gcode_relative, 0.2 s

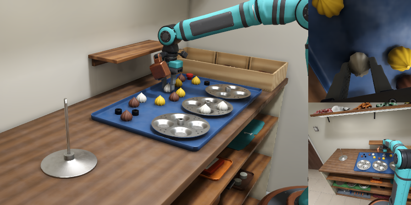R 729 153 31, 0 0 -100, -100 -9 0, 32. Camera -189 1239 492, 63 -69 -35, -73 -69 3

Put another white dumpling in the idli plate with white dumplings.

G91 G1 X-16.0 Y-1.3 Z27.0 A-0.1 B0.1 C3.5 S31.7
